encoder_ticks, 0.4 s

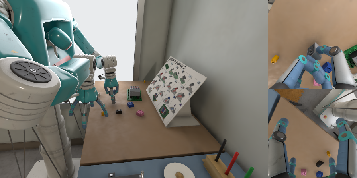R joints 49 54 -74 135 59 -87 -1, 273 -201 111, 0 1 -100, 0 100 1, 126, tips 0 -73 123, 72 0 123, 0 72 123, -72 0 123. L joints 32 14 -53 103 30 -105 -18, 349 63 53, 8 1 -100, -10 100 0, 26, tips 0 20 122, -17 0 78, 0 -19 124, 11 0 100. Torso joints 524. Base. Camera 410 -724 478, 7 90 -42, 100 -5 6
2601,2665,1210,3580,2720,1062,2035,126,0,-73,123,72,0,123,0,72,123,-72,0,123,2407,2205,1446,3217,2386,854,1842,26,0,20,122,-17,0,78,0,-19,124,11,0,100,524,0,0,2048

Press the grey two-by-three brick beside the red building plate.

2601,2665,1210,3580,2720,1062,2035,126,0,-73,123,72,0,123,0,72,123,-72,0,123,2388,2233,1335,3308,2191,884,1921,11,0,10,117,-17,0,79,0,-5,117,15,0,95,524,0,0,2048
